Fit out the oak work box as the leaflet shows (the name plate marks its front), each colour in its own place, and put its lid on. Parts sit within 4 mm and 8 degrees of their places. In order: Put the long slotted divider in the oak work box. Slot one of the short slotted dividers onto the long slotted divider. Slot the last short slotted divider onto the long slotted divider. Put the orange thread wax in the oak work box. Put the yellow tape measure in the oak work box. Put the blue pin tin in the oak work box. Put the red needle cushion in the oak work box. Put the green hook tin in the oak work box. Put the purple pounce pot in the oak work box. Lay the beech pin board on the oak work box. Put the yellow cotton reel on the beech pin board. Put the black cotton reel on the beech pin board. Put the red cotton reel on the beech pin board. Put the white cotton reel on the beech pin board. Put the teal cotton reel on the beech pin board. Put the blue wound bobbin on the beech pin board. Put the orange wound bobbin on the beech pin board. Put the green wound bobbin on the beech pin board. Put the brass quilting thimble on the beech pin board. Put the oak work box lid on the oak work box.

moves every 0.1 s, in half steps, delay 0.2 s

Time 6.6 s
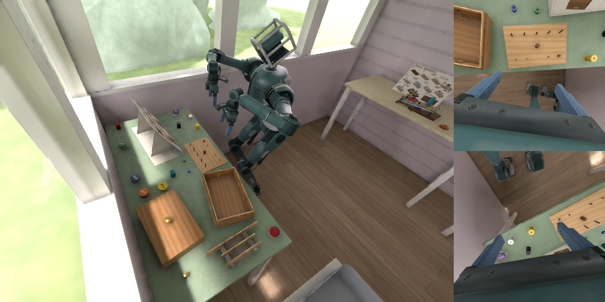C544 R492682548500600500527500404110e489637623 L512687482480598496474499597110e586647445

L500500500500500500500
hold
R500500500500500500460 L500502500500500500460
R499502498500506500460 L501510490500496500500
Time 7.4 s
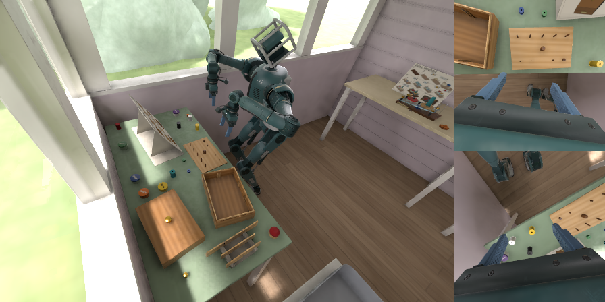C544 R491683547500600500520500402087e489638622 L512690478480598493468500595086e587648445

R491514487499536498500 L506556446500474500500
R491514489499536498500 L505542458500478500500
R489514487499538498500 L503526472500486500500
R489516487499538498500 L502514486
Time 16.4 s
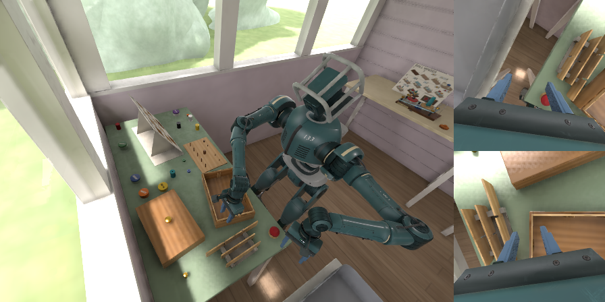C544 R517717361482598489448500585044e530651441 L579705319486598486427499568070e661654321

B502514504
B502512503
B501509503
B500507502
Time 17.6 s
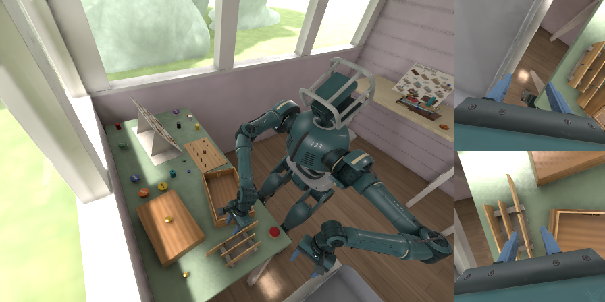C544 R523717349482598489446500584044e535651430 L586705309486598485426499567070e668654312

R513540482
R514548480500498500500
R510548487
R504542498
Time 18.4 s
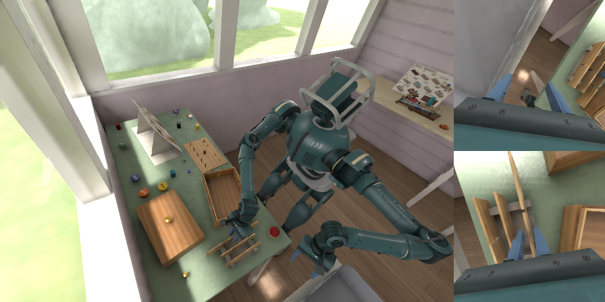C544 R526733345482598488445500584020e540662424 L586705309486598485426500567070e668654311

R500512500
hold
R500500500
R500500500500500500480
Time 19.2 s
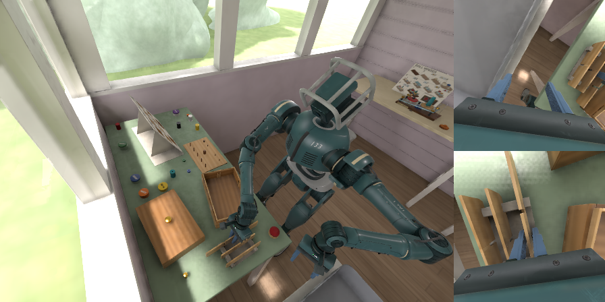C544 R526737345482598488445500584010e541664424 L586705309486598485426499567070e668654311

hold
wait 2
R500482500
R500462500500498500500
R500450500500490500500
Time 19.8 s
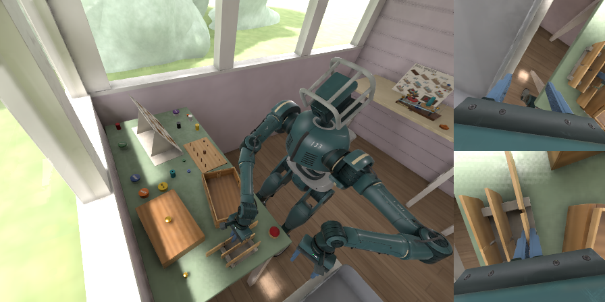C544 R526737345482598488445500584004e541664424 L586705309486598485426499567070e668654311

R500446500500482500500
R501438503500474500500
R499436509501468498500
R498444520501464498500
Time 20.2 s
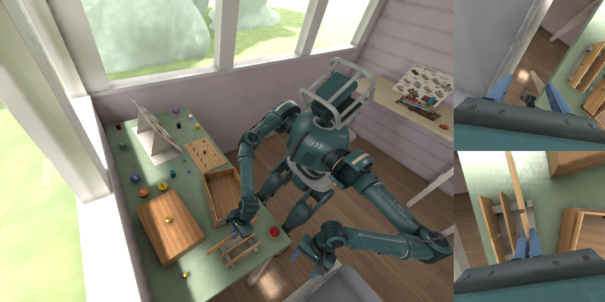C544 R526727345483598487439500579004e538658426 L586705309486598485426499567070e668654311

R496454530500464500500
R495466541500466500500
R491478551501466498500
R490488561501466498500
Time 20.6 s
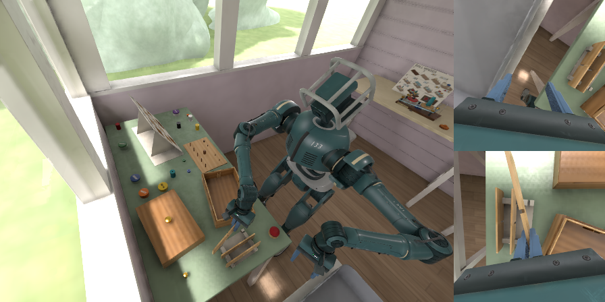C544 R525715349487598483420500561004e531650433 L586705309486598485426499567070e668654311

R489494570500466500500
R489500575500466500500
R489500575501466498500
R491500576503466499500
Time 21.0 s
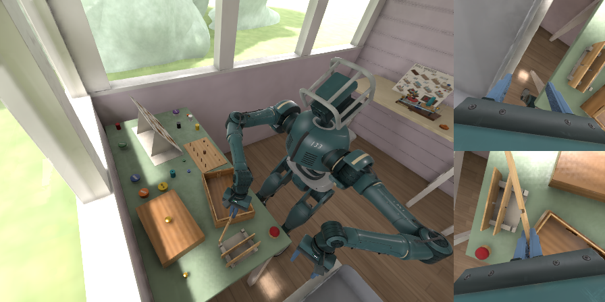C544 R523711362492598480407500538004e521647448 L586705309486598485426499567070e668654311

R490502577503464499500
R488502576501464498500
R489502575501466498500
R490504573500466500500e490500568
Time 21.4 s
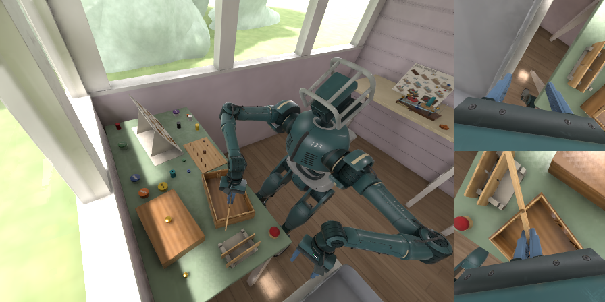C544 R521711379497598479401499511004e514647465 L586705309486598485426499567070e668654311

R490506568500466500500
R492512553500470500500
R496518539501474498500
R498520524503482499500
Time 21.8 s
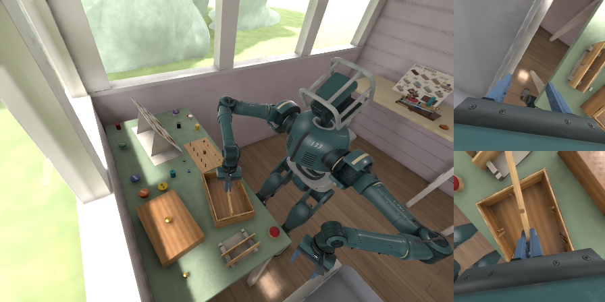C544 R518712395503598479401499484004e512648482 L586705309486598485426499567070e668654311

R498518511502490501500
R499510502500494500500
hold
hold
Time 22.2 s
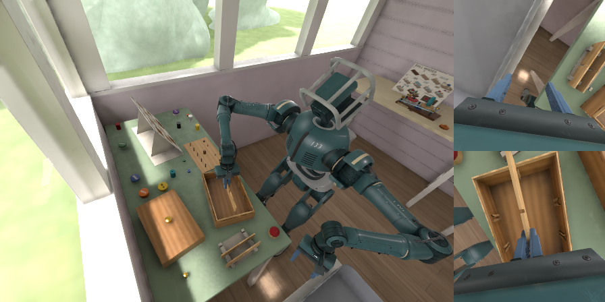C544 R518716401506598480405500470004e511650487 L586705309486598485426499567070e668654311

hold
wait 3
R504514500
R508528498
R505530499
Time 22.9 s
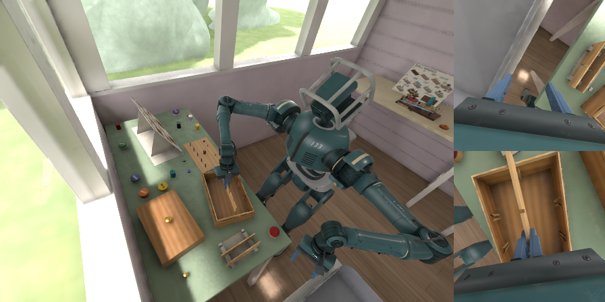C544 R518716401507598480405500469004e511651486 L586705309486598485426499567070e668654311

R501526498
R500524500
R502526501
R500528500
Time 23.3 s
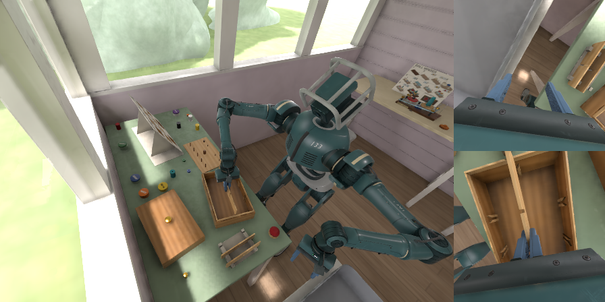C544 R519722401507598480405500469004e511654486 L586705309486598485426500567070e668654311

R500530500
R500536500
R500540500
R500536500
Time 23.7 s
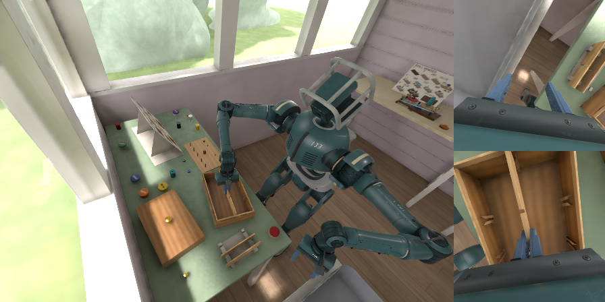C544 R519729401507598480405500469004e511657485 L586705309486598485426499567070e668654311

R499528502
R500514500
R500504500
hold
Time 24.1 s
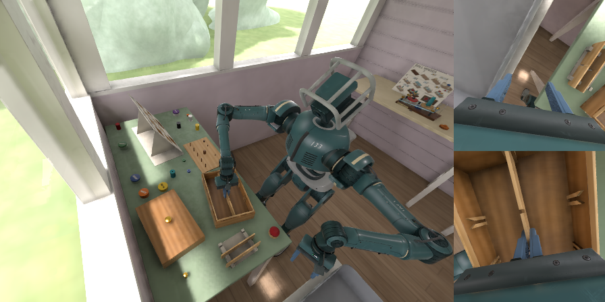C544 R519736401507598480405500469004e511661484 L586705309486598485426499567070e668654311

hold
R500500500
hold
hold
hold
R500500500500500500511
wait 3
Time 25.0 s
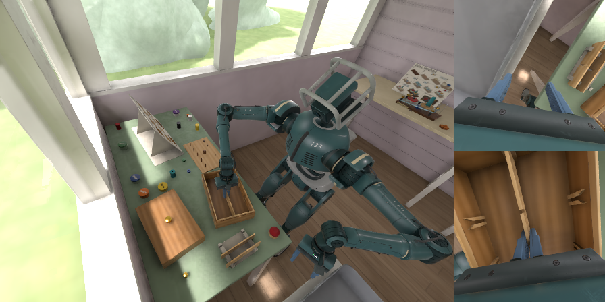C544 R519736401507598480405500469009e511661484 L586705309486598485426499567070e668654311

R500492500 L495502504500500500474
R500472500 L481504512499504502500
R500452500 L461508523498506503500
R500438500 L441514537495508504500
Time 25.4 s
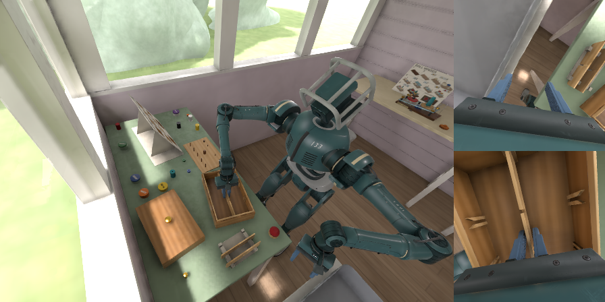C544 R519734401507598480405500469015e511659484 L584705310485598485426499568059e666654311

R498436503500502500525 L427518545494512506500
R494450515500510500500 L420518550494512506500
R487464534500520500500 L417518551494512506500
R475470562500530500500 L416518553495514509500e413492502
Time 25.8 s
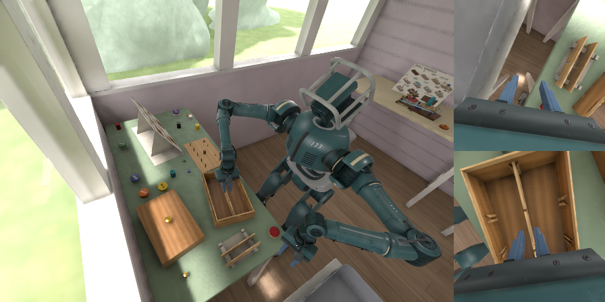C544 R519722402506598480404500471024e511655486 L571709318481597483431499573044e656653309

R468474583500536500500 L418518554495514509500e414490508
R464478593500536500500 L419516552493512508500
R463482594501536498500e527492592 L422518550494512506500
R462482596501538498500e533494586 L430516545496510507500
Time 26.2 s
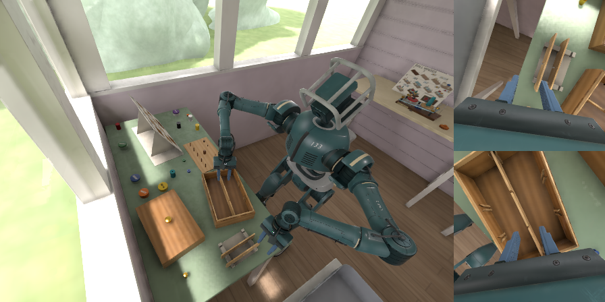C544 R511715419500598478400499497040e514651506 L550713331474594480440500580044e632651310

R464480597500538500500e539502588 L444512537497508505500
R464482597502536501500e544504584 L463508524498506503500
R464482597503536499500 L478506515498504503500
R462480596501538498500
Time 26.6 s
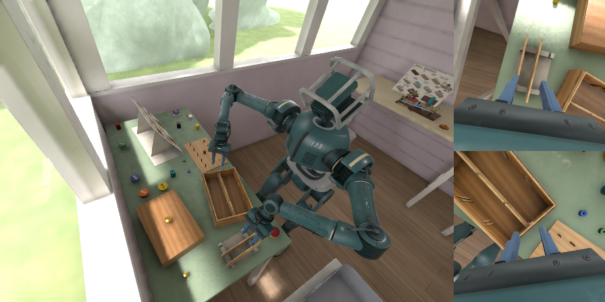C544 R504711438495598479403500523040e520651521 L538716338470593480445500583044e620652313

R463480594500536500500
R468484586502532501500
R473488570502528501500
R481492549500520500500
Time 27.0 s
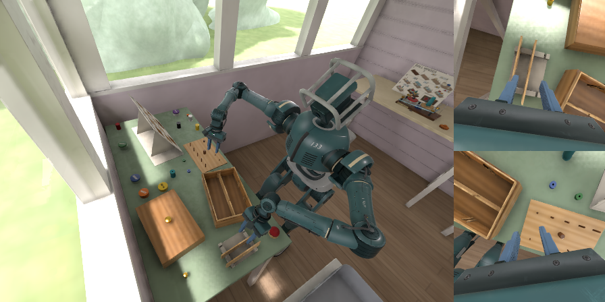C544 R495707461489598481414500551040e534654539 L536716340468593479445500584044e618653314

R487494530500510500500 L500500500
hold
R499500502
hold
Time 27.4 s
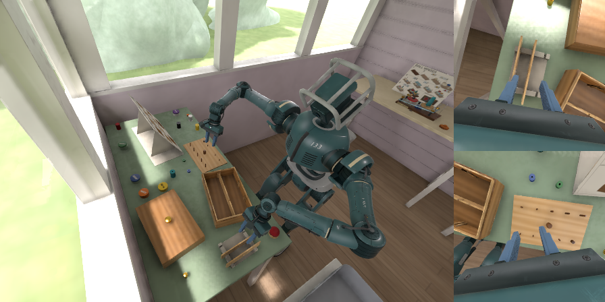C544 R492705469487598482420500559040e537656543 L536716340468593480445500584044e618653314

hold
L502520501500500500476
L503540499
R500500500 L503554499
R500500500500502500500 L502556501
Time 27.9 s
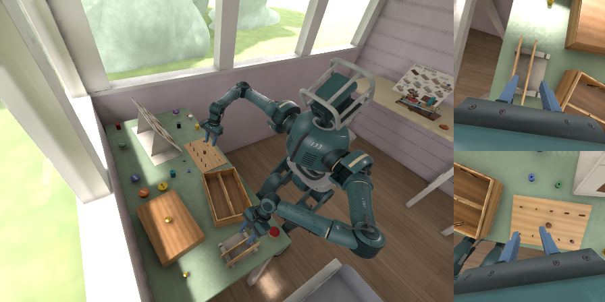C544 R492705469487598483419500559040e537656543 L536718340468593479445500584040e618654314

L502552501
L500544500
L500536500
L500528500
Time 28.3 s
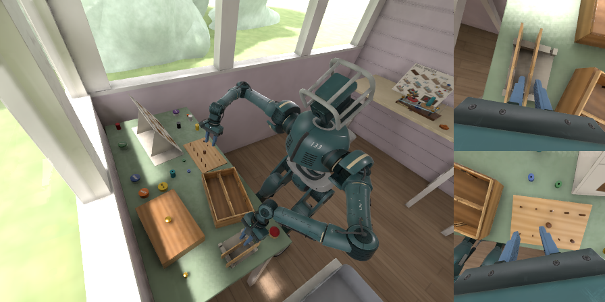C544 R492705469487598483420500560040e537656543 L537731340469593479445500584020e616661314

L500516500
hold
hold
L500500500501500498480
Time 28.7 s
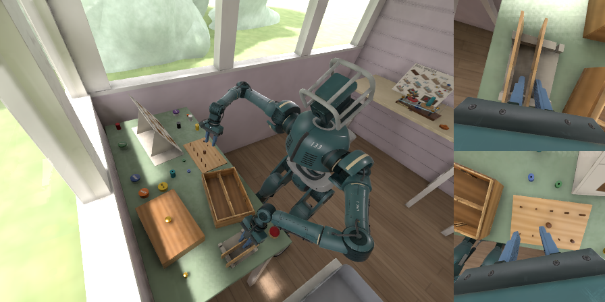C544 R492705469487598483420500560040e537656543 L537736340468593479446500584020e616663315

hold
hold
hold
hold
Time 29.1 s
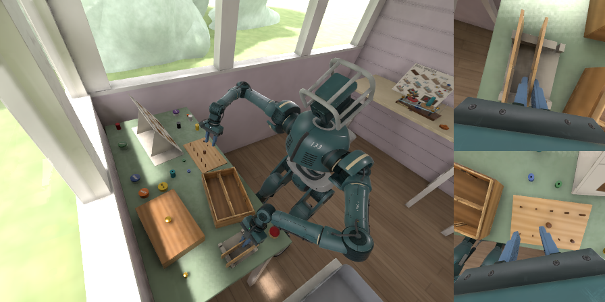C544 R492705469487598483420500560040e537656543 L537736340469593480445500584005e616663315

hold
hold
L500482500
L499462502e504476498
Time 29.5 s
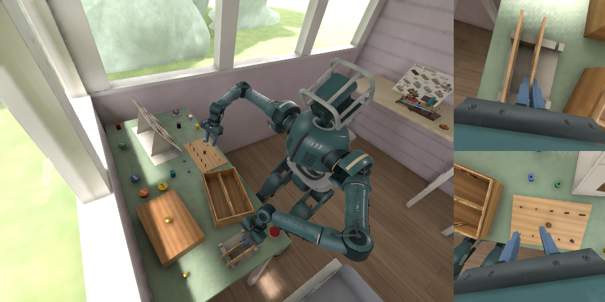C544 R492705469487598483420500560040e537656543 L537736340469593480445500584004e616663315

Re500496500 L500438507500504500500e504464498
L497424517500510500500e503462499
L493428540500512500500e490468506
L489442563500514500500e473470514
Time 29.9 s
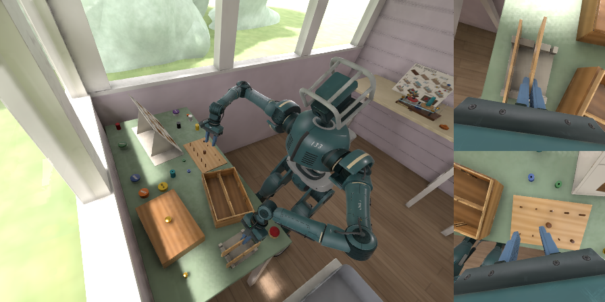C544 R492705469487598483420500560040e537655543 L537728340469593480447500585004e617658314

L486466582500514500500
L485482593500512500500
L483494597500510500500
L483500597500510500500
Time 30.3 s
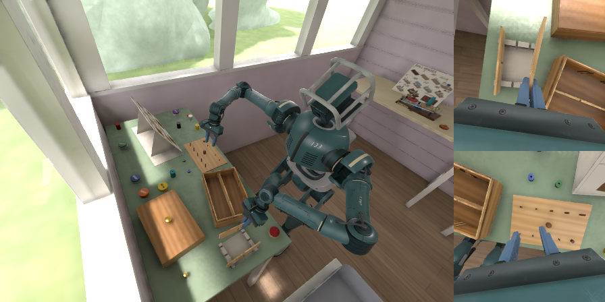C544 R492705469487598483420500560040e537656543 L534716353467593484455500590004e611652317

L484502595500512500500
L483500592500512500500
L485500584500510500500e450494545
L489500570503508499500
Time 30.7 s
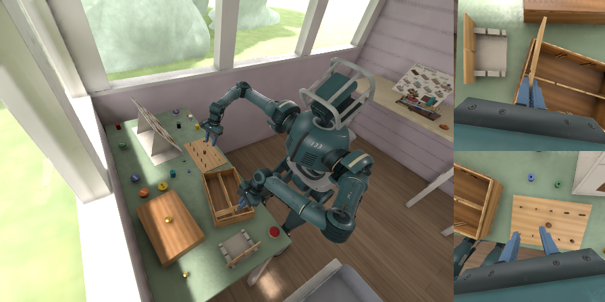C544 R492705469487598483420500560040e537656543 L531715374465593486463500593004e598652326

L491500551
L495500532500504500500
L498500515
hold
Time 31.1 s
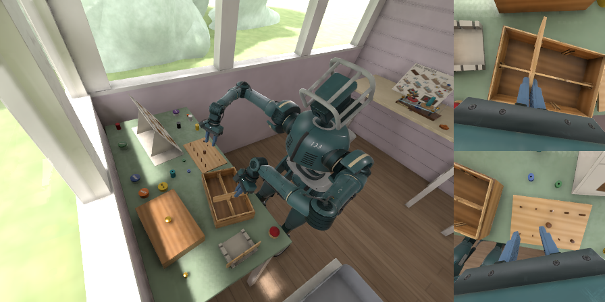C544 R492705469487598483420500560040e537656543 L528715391465593489469500595004e588652336

hold
hold
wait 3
L498514499
L498528499
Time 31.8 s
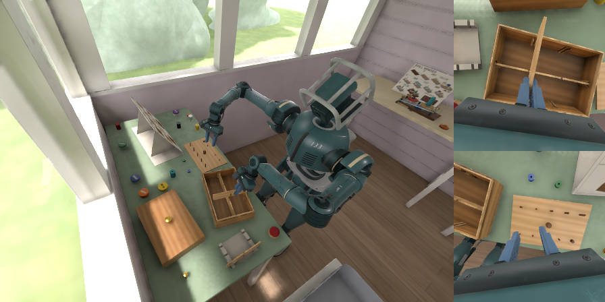C544 R492705469487598483420500560040e537656543 L528715392465593489470500595004e588651336

L498530499498500499500
L498526499
L500524500
L500524500
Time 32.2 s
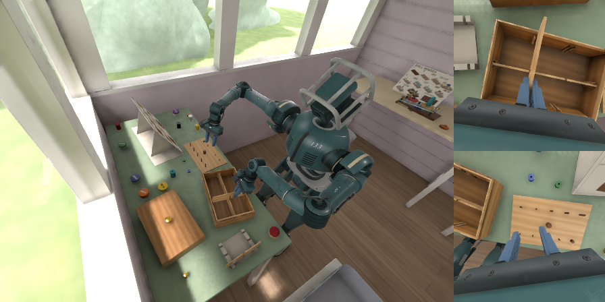C544 R492705469487598483420500560040e537656543 L527720392465593488470501595004e587654336

L499524502
L499522502
L500522500
R500500500 L498520499
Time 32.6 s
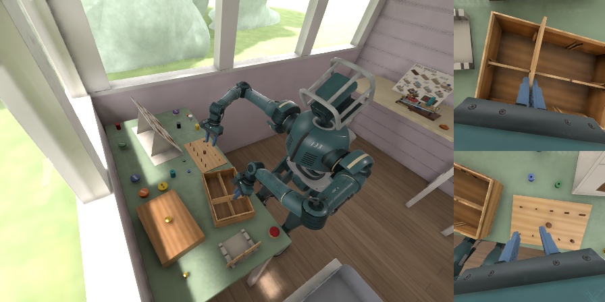C544 R492705469487598483420500560040e537656543 L527725392465593488470501595004e586657337

L500510500
hold
hold
hold
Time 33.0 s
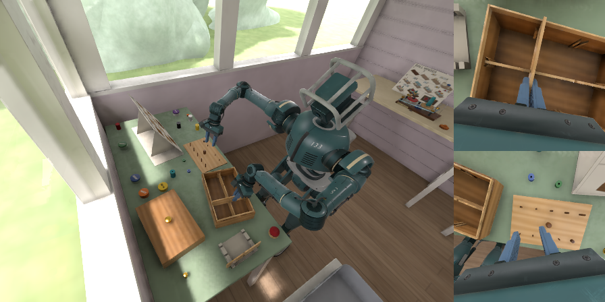C544 R492705469487598483420500560040e537656543 L527729392465593488470501595004e586659337

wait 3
L500502500
L500504500
L500506500
L500508500
L500508500
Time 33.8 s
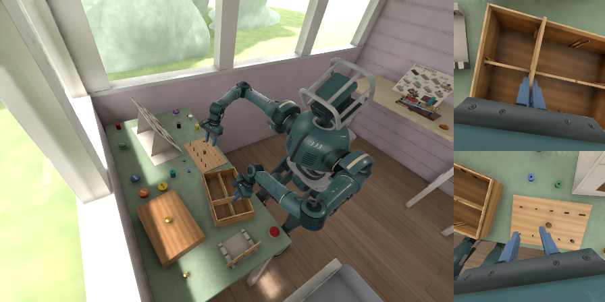C544 R492705469487598483420500560040e538656543 L527729392465593488470501595004e586659337

L500506500
L500506500
L500506500
L500506500
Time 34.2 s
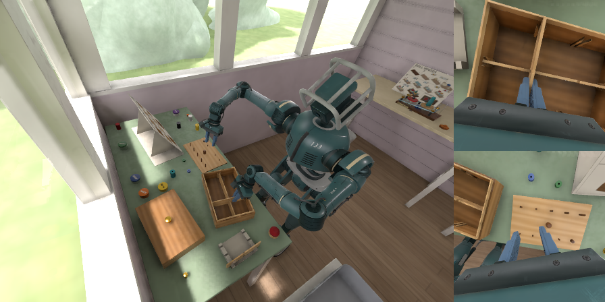C544 R492705469487598483420500560040e537656543 L527731392465593488470501595004e586660337

L500510500
L500512500
L500510500
L500510500
